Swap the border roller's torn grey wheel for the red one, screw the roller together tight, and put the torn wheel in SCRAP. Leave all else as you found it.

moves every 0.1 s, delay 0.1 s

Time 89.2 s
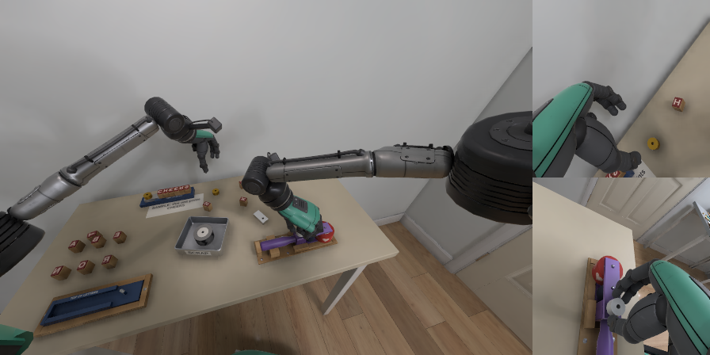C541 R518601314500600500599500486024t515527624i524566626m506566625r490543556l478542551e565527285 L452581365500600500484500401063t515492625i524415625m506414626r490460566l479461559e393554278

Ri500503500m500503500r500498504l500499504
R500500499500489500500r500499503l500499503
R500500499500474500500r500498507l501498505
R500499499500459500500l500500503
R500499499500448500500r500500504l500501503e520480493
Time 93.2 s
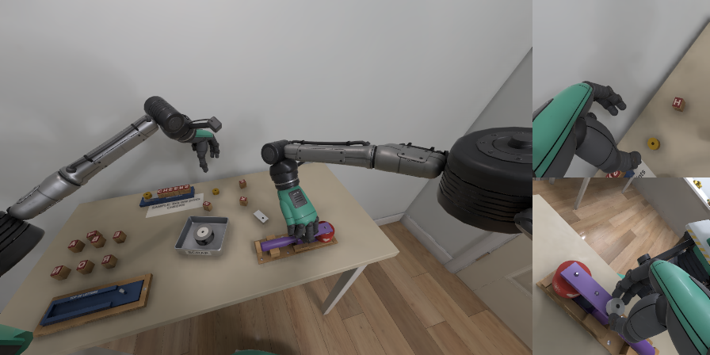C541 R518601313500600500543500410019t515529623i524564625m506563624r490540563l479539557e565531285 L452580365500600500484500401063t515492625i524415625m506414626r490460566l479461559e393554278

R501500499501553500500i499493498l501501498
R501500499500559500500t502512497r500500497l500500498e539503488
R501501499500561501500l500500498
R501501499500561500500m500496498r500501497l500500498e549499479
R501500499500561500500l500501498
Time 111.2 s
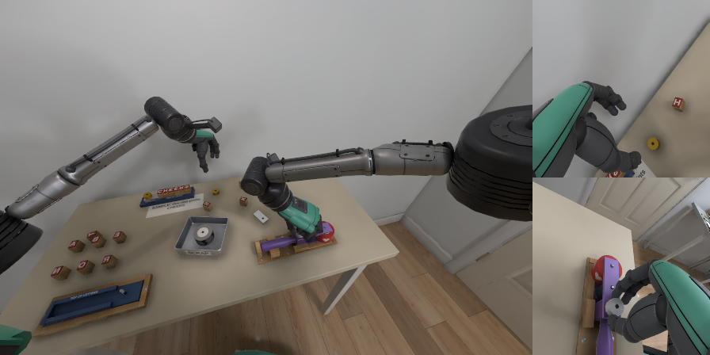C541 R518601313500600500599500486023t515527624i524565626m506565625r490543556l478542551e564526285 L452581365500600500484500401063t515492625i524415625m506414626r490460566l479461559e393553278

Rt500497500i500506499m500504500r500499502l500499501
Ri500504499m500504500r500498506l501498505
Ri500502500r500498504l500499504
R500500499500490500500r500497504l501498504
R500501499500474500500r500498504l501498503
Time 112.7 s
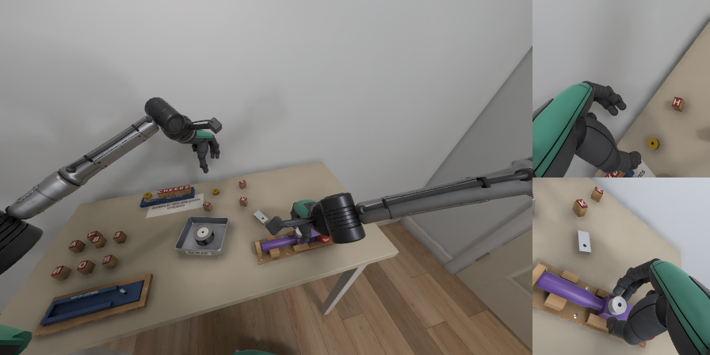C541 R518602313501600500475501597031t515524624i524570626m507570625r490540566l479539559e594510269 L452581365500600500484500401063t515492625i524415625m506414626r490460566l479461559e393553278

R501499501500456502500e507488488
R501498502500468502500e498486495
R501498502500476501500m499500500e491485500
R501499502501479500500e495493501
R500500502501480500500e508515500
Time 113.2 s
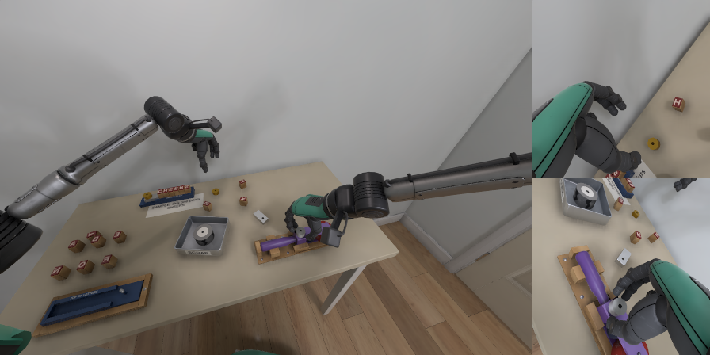C541 R519601313500600499421501561031t515524624i524570626m506570625r490540566l479539559e598505263 L452580365500600500484500401063t515492625i524415625m506414626r490460566l479461559e393553278

R500501501500480500500
R501501500500478500500e520542497
R501500500500470500500m501500500e516550499
R501501499500461500500
R501501499500451500500
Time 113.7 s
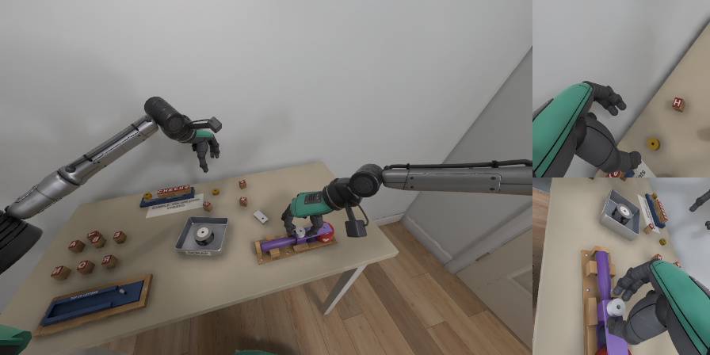C541 R519602313501600500401501513031t515524624i524570626m506570625r490540566l479539559e605525264 L452580365500600500484500401063t515492625i524415625m506414626r490460566l479461559e393553279

R500500501500443500500e475525524
R499500501500439500500
R498500500500437500500e455510532
R499500500500437500500
R500499501500437499500e448501526
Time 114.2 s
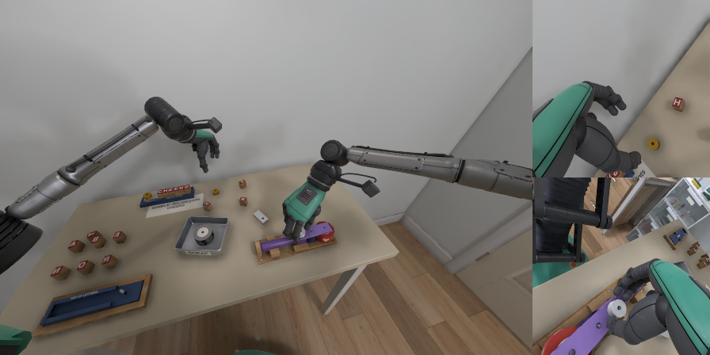C541 R518601313499600500431500427031t515524624i524570626m507570625r490540566l479539559e592533274 L452581365500600500484500401063t515492625i524415625m506414626r490460566l479461559e393553278

R500499500500437499500e448493521
R499499500501439499500t500502500i500497500m500498500
R500500501501448498500t500504500i500494500m500495500e464491510
R500500501501459498500t500504500i500494500
R501499501501476498500t500499500i500494500m500495500
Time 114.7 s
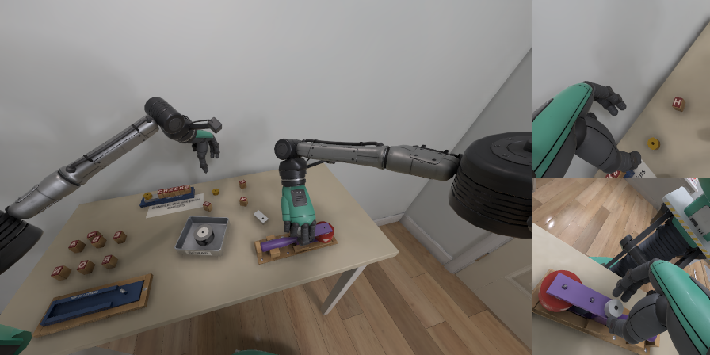C541 R518601313499600499531500405024t515526624i524565626m507566625r490540566l479539559e567532284 L452581365500600500484500401063t515492625i524415625m506414626r490460566l479461559e393553278

R501499500501490499500m500495500
Rt500504499i499498499m500499499
Rt501510498i499497498m499499499r500500498l500501498
R500500500500502499500t501513497i499495498m499498498r500500497l501500497
R500500500500513500500l501500497
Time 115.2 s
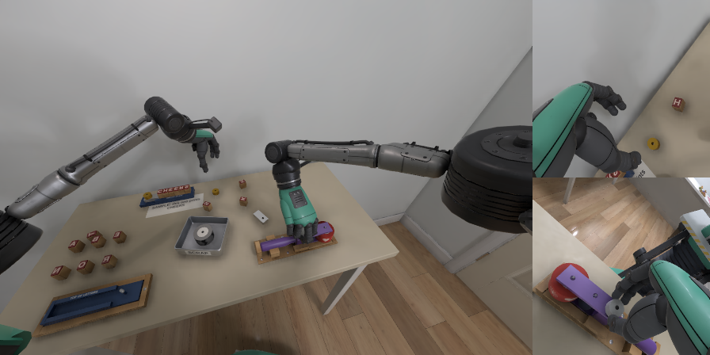C541 R518601313500600500539500408020t515528624i524563625m506563624r490540564l479539558e566531285 L452580365500600500484500401063t515492625i524415625m506414626r490460566l479461559e393553278

R500500500500526500500t501513497i499492498m500495498r500500497l501501497e512502497
R501500500500541500500t502515496i498490497m500494498r500500497l500500498
R501500499500552500500t502517495i498490497l500500498e533503491
R501501499500557500500t503519494i498489496m500493497r500500497l500500498
R501501499500558500500t503521493i498488496m500492497l500501498e546499481
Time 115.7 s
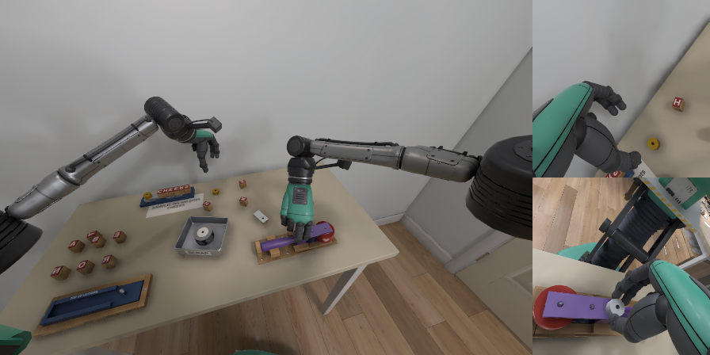C541 R518601313500600500477500403018t514529624i524562625m506562624r491540560l479539554e574533282 L452581365500600500484500401063t515492625i524415625m506414626r490460566l479461559e393553278

R501501499500558501500t504524491i498487495m500491496r499501497l500501498
R501500499501558501500t505525491e547493473
R501501499500558500500l500501499
R501500498500557500500m499490496r500501499l500501499e537483471
R501500498501553501500
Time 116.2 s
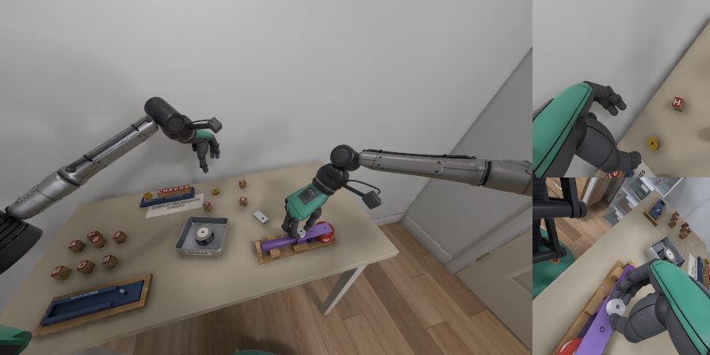C541 R518601314501600499405501470017t514530623i524562625m506562624r490541557l478541552e597530271 L452581365500600500484500401063t515492625i524415625m506414626r490460566l479461559e393553278

R501500498501549501500e517469480
R500500498500540501500r500502499
R500499499500529501500e493461497
R499500499501522500500 Le501502500
R500499499501520499500
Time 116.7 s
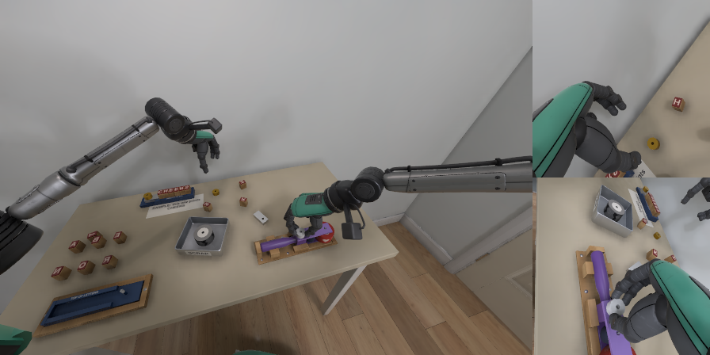C541 R519602314499600499408499540017t514530624i524562625m505562624r490543556l478541551e603516263 L452581365500600500484500401063t515492625i524415625m506414626r490460566l479461559e393554279

R500500498500520499500e480467502
R500499497499519499500e495489499
R500500497499518500500t505521493i498488496m500492497
R500501498500518500500t505524491i498487495m500490496
R500501498500521499500
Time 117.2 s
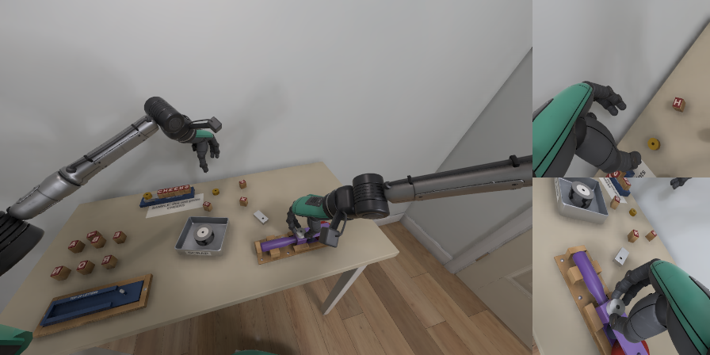C541 R519602313500600500427500568017t514530624i524562625m505562624r490543556l478541551e598505263 L452581365500600500484500401063t515492625i524415625m506414626r490460566l479461559e393553278

R499502498499533499500
R499502498499545499500t505524491e497525512
R499502498500546499500
R499502498500539499500e479510520
R499501498500533499500
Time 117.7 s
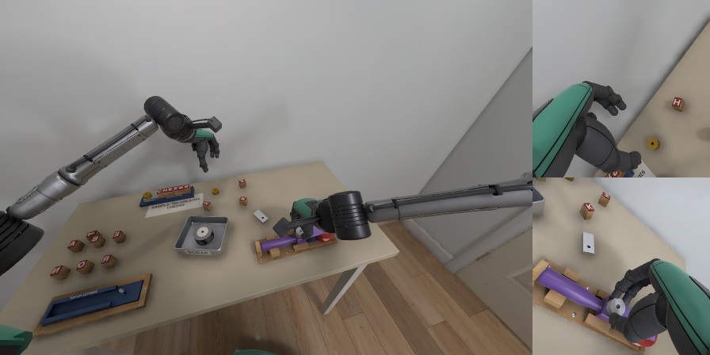C541 R518601313500600500489500599017t514530623i524562625m505562624r490543556l478541551e597517269 L452580365500600500484500401063t515492625i524415625m506414626r490460566l479461559e393553278

R500501498500528499500
R500501497499523499500e482504513
R500501498499518499500
R500501498499516499500
R500501497499515500500
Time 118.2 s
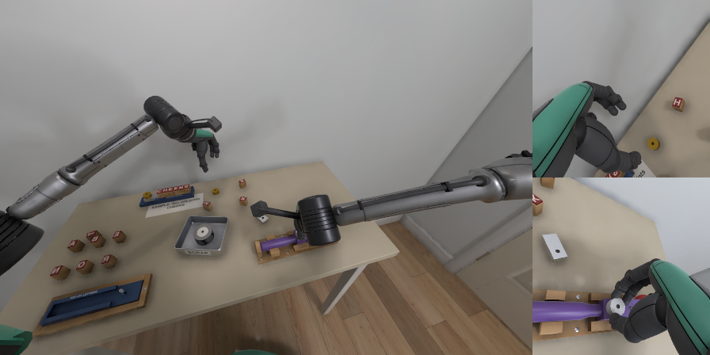C541 R518601313500600501526499597017t514530623i525562625m505562624r490543556l478541551e590518274 L452580365500600500484500401063t515492625i524415625m506414626r490460566l479461559e393553278

R500501497499515500500
R500501498499516499500
R500501498499516499500t508523491i496486495m500489495e487502507
R500501498499516499500
R501501497499516499500
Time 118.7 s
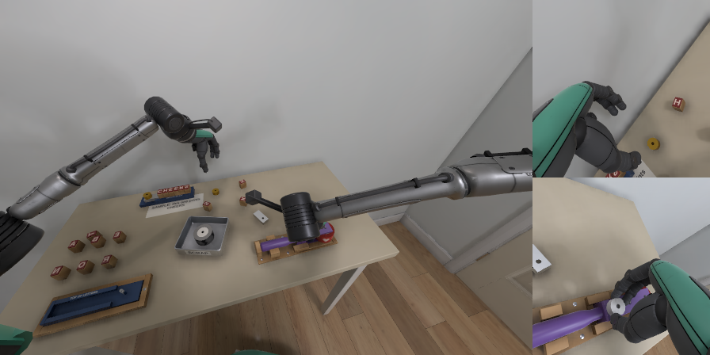C541 R518602313499600501551500586017t512531623i524562625m505563624r490543556l478541551e585521277 L452581365500600500484500401063t515492625i524415625m506414626r490460566l479461559e393554278

R500501497500515500500
R500501498499512500500
R500501498499508500500t510523492i497484495
R500500498499506499500
R500500498499505499500
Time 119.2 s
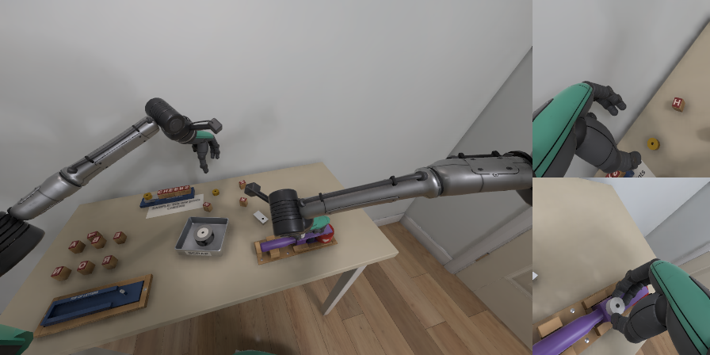C541 R519602313499600501567500574016t512531623i524563625m506562624r490543556l478541551e580523280 L452581365500600500484500401063t515492625i524415625m506414626r490460566l479461559e393554278

R500500498499505500500i497483494
R500500499499506500500
R499501499500506500500
R499501499500506500500t511523492
R500500498499505500500
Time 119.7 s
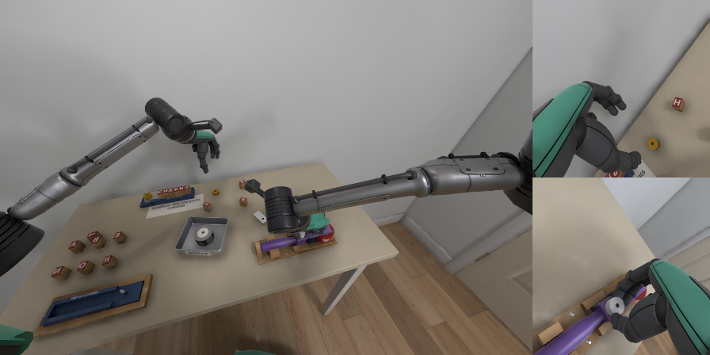C541 R518602313500600501574499568016t512531623i523564626m506562624r490543556l478541551e579525281 L452581365500600500484500401063t515492625i524415625m506414626r490460566l479461559e393554278

R500500498499505500500
R499500499500506500500
R499500499500506500500e495499502
R499500499499506500500t512523491i498482493
R499500499499505500500
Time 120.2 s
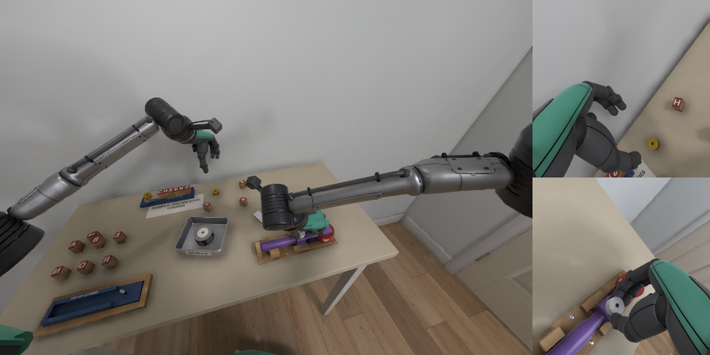C541 R518602313500600501579500561016t512531623i523564626m506561624r490543556l478541551e577525281 L452581365500600500484500401063t515492625i524415625m506414626r490460566l479461559e393553278

R500499500500498500500
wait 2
Ri496481493m500492497
hold
Rt506512497i497490497m500496499
R499499499t500501500i500499500m500500499
Rt500499500i500501500m500501500
Rt501499500i500502500m500501500
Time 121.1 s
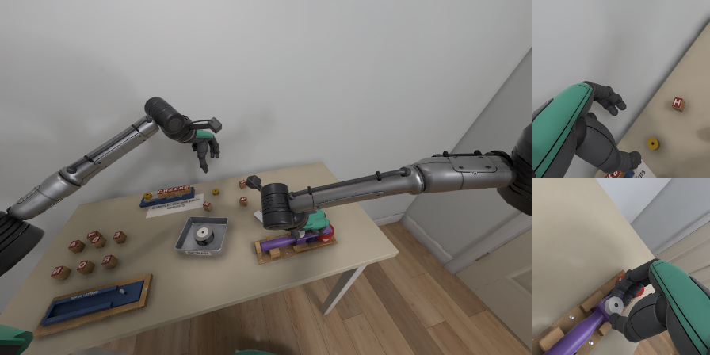C541 R519602313500600501579500562018t513530624i525565626m506562624r490543556l478541551e577525281 L452581365500600500484500401063t515492625i524415625m506414626r490460566l479461559e393554278

Rt501498500m500501500
R500499500t501497500i500502500m500502500
R500492500t501491500i499508499m500510500r500498504l500499502
R500480500t501486501i499515499m500518501r500499504l501498505
R503468498500498500500t501483501i499517500m500520501r500498507
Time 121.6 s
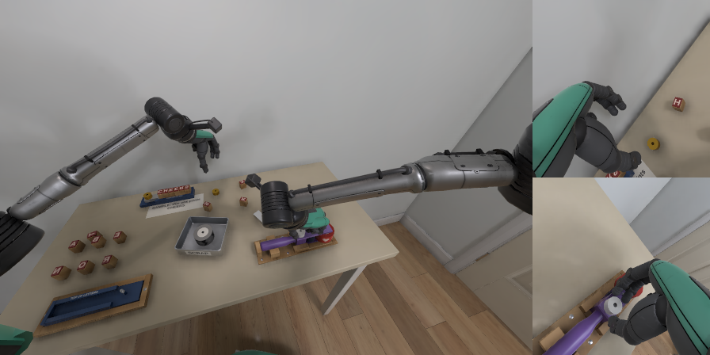C541 R518600313500600501579500562032t514524624i525572625m506569624r490542558l478541552e577524281 L452581365500600500484500401063t515492625i524415625m506414626r490460566l479461559e393554278

R508461496500493500500t501483501i499515500m500517501l500499502
R519461491500483500500m501509500r500499505l500500502
R533467485499470500500r500500502e556476462
R541473480499463501500i500501500r500500502
R540477479500463501500l500500502
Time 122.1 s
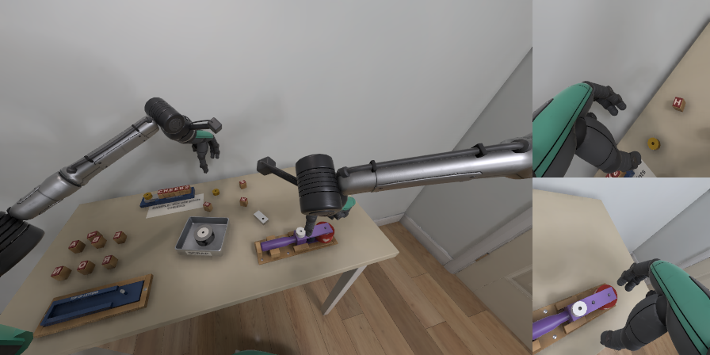C541 R529582309500600500556500583070t515505625i523589625m507589625r490540565l479539557e592515272 L452581365500600500484500401063t515492625i524415625m506414626r490460566l479461559e393554278

R532482482500470500500
R522487488500479500500
R513492494500487500500l501500501
R508496497500493500500
R504498499499496500500
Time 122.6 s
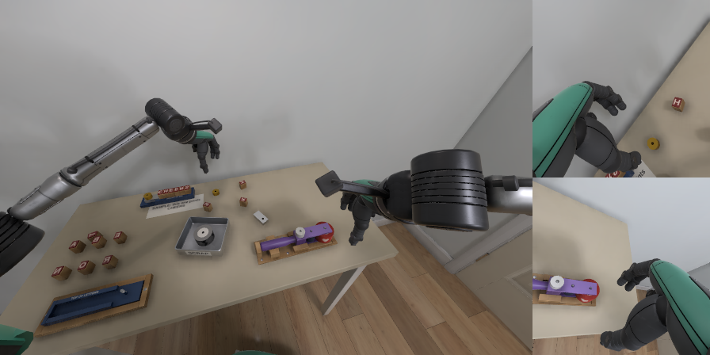C541 R541575302500600501518499598070t515504625i524590625m507589625r490540566l479539559e616516246 L452581365500600500484500401063t515492625i524415625m506414626r490460566l479461559e393554279

R502499499
R501500500500500500500
R500500500
hold
hold
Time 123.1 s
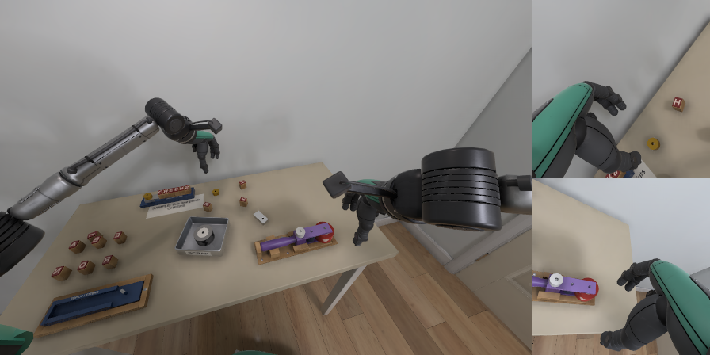C541 R542575302499600500516500599070t515504625i524590625m507589625r490540566l479539559e617517243 L452581365500600500484500401063t515492625i524415625m506414626r490460566l479461559e393554278

hold
hold
hold
hold
hold
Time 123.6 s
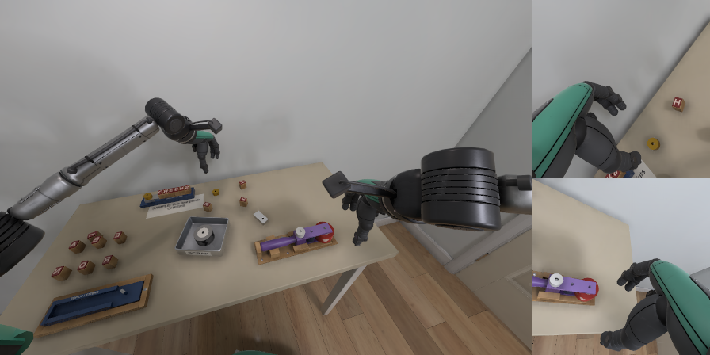C541 R542575302499600500516500599070t515504625i524590625m507589625r490540566l479539559e617517243 L452581365500600500484500401063t515492625i524415625m506414626r490460566l479461559e393554278

hold
hold
hold
hold
hold
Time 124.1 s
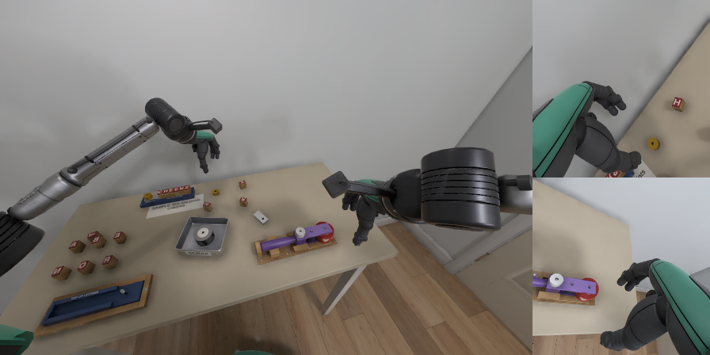C541 R542575302499600500516500599070t515504625i524590625m507589625r490540566l479539559e617517243 L452581365500600500484500401063t515492625i524415625m506414626r490460566l479461559e393554278

done
